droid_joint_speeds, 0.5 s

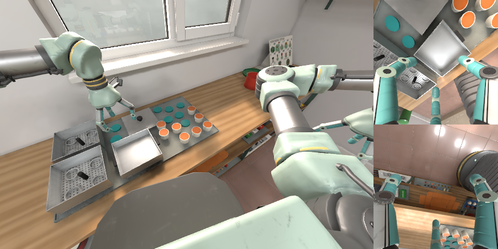R joints 91 23 73 116 34 132 -98, 186 -581 936, 0 0 -100, 0 100 0, 142, tips 0 -82 147, 71 41 147, -71 41 147. L joints 111 29 -104 93 -104 103 -61, 516 139 950, 0 0 -100, 0 -100 0, 92, tips 0 59 147, 44 -26 147, -44 -26 147. Torso joints 261. Base. Camera 102 -24 1297, 66 -19 -73, -28 -96 0

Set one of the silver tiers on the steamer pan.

[0.00, 0.00, 0.00, 0.00, 0.00, 0.00, 0.00, 0.00, 0.000, 0.000, 0.000, 0.000, 0.000, 0.000, 0.000, 0.000, 0.000, -0.11, 0.26, -0.17, -0.35, -0.04, -0.11, -0.55, 0.63, 0.000, -0.031, 0.000, -0.031, 0.017, 0.000, 0.031, 0.017, 0.000, 0.000, 0.000, 0.000, 0.000]
